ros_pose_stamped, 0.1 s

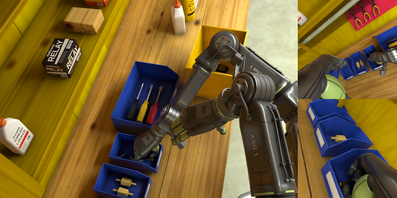R 558 -139 2, 15 13 -98, 82 54 19, 13, tips 17 27 106, 17 66 107, 6 44 74, -10 40 66, -22 39 60. L 356 -58 394, 0 0 -100, -100 0 0, 96, tips 15 12 123, 21 -106 124, 4 -106 125, -13 -107 122, -28 -104 102. Camera 349 318 1097, 17 -55 -82, -99 -8 -14
right_pose: {position: {x: 0.5577, y: -0.1391, z: 0.0020}, orientation: {x: 0.473, y: 0.875, z: 0.092, w: 0.034}}
right_gripper: {position: 0.0127}
right_thumb: {thumb_x: 0.0170, thumb_y: 0.0273, thumb_z: 0.1058}
right_index: {index_x: 0.0175, index_y: 0.0664, index_z: 0.1074}
right_middle: {middle_x: 0.0062, middle_y: 0.0435, middle_z: 0.0741}
right_ring: {ring_x: -0.0100, ring_y: 0.0402, ring_z: 0.0661}
right_little: {little_x: -0.0217, little_y: 0.0392, little_z: 0.0598}
left_pose: {position: {x: 0.3560, y: -0.0576, z: 0.3938}, orientation: {x: -0.707, y: 0.707, z: 0.001, w: 0.000}}
left_gripper: {position: 0.0960}
left_thumb: {thumb_x: 0.0150, thumb_y: 0.0120, thumb_z: 0.1231}
left_index: {index_x: 0.0211, index_y: -0.1057, index_z: 0.1242}
left_middle: {middle_x: 0.0040, middle_y: -0.1062, middle_z: 0.1253}
left_ring: {ring_x: -0.0125, ring_y: -0.1069, ring_z: 0.1215}
left_little: {little_x: -0.0281, little_y: -0.1044, little_z: 0.1022}

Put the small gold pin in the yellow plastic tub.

right_pose: {position: {x: 0.5580, y: -0.1394, z: 0.0007}, orientation: {x: 0.473, y: 0.876, z: 0.092, w: 0.034}}
right_gripper: {position: 0.0089}
right_thumb: {thumb_x: 0.0170, thumb_y: 0.0313, thumb_z: 0.1068}
right_index: {index_x: 0.0175, index_y: 0.0614, index_z: 0.1084}
right_middle: {middle_x: 0.0062, middle_y: 0.0436, middle_z: 0.0735}
right_ring: {ring_x: -0.0101, ring_y: 0.0403, ring_z: 0.0653}
right_little: {little_x: -0.0215, little_y: 0.0392, little_z: 0.0600}
left_pose: {position: {x: 0.3569, y: -0.0580, z: 0.3935}, orientation: {x: -0.707, y: 0.707, z: 0.000, w: 0.000}}
